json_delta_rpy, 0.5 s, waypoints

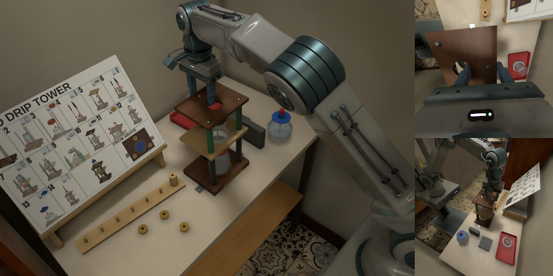R 648 6 284, 0 1 -100, 100 4 0, 58. Camera 88 473 844, 54 -46 -70, -69 -72 -7

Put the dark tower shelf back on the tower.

{"arm": {"position": {"x": -0.1, "y": 0.3, "z": -12.9}, "rotation": {"roll": 0.0, "pitch": 0.0, "yaw": -0.1}, "grip": 0.44}}
